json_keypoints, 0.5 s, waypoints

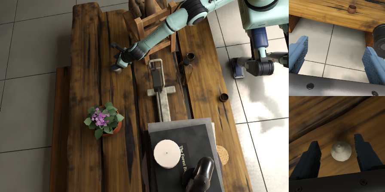R 40 -882 107, -26 -65 -71, -93 37 0, 58. L 356 70 162, 5 -91 -42, -100 -5 0, 94. Camera 651 -656 1100, -36 -8 -93, 10 99 -12
{"right": {"points": [71.0, -803.4, 192.2, 76.6, -896.1, 106.6, 3.7, -867.2, 106.5]}, "left": {"points": [350.1, 178.8, 212.0, 298.7, 67.0, 161.9, 412.5, 72.6, 162.2]}}

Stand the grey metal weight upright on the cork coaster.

{"right": {"points": [65.9, -810.9, 163.8, 71.5, -903.6, 78.3, -1.4, -874.7, 78.2]}, "left": {"points": [350.1, 178.8, 211.9, 298.7, 67.0, 161.9, 412.5, 72.6, 162.2]}}
